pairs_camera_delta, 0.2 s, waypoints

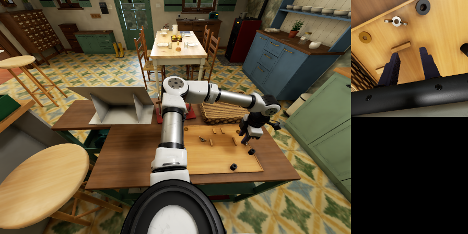R 350 109 612, -1 68 73, -12 72 -68, 36. Base. Camera 609, 0 -68 -73

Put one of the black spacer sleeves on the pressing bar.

position x=+45 y=+34 z=-12 rotation rx=+0.0 ry=+1.0 rz=+0.4 | base forward=+0 left=+0 turn_left=+0.0
